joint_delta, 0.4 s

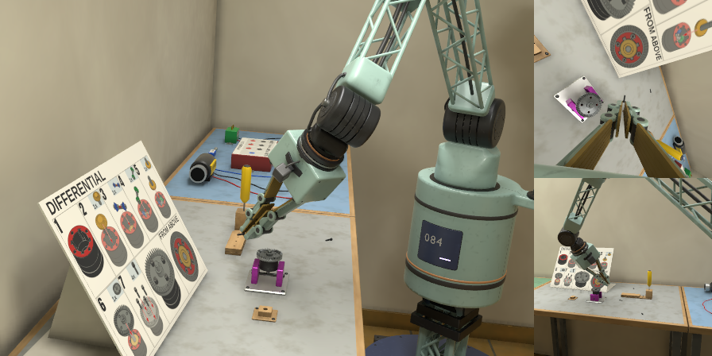R joints -8 44 95 -45 57 46, 842 -91 100, -1 -60 -80, -13 -79 60, 5. Torso joints 50. Base. Camera 1839 758 584, -74 -61 -28, -65 76 7

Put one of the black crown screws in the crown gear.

R445516539344553339495 B500500500
